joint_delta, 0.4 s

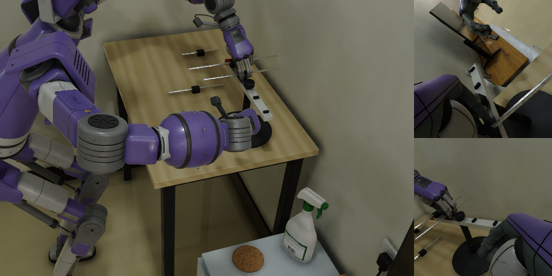R joints -31 114 57 91 157 -51 -17, 531 -206 193, -34 66 -67, 89 46 0, 39, tips 15 20 125, 21 74 126, 4 74 125, -12 75 122. L joints 148 35 -113 93 108 -39 -27, 611 47 183, 29 8 -95, -27 96 0, 14, tips 14 -31 124, 24 -60 126, 6 -61 125, -10 -43 56. Torso joints 273. Base. Camera 324 -1202 997, 12 75 -65, 99 -11 5

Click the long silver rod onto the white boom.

R497503501495502499498501t500500500i499500500m500500500r500500500 L485497491497492514498486t508453473i495526487m499521489r500500501 B500500500
